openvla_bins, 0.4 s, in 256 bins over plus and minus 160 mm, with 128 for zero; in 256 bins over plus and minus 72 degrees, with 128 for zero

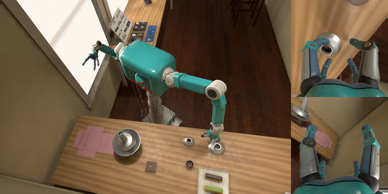R -477 -281 1504, -15 91 -38, -97 -6 24, 126, tips 0 -73 123, 72 0 123, 0 72 123, -72 0 123. L 510 319 1338, 14 57 81, -84 -36 40, 69, tips 0 41 123, 41 0 123, 0 -41 123, -41 0 123. Base. Camera 1456, -15 -55 -82

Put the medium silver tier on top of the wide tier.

128 128 128 128 128 128 255 128 128 128 128 128 128 128 128 128 128 128 128 166 160 131 127 117 113 140 128 128 128 128 128 128 128 128 128 128 128 128 128 128 128
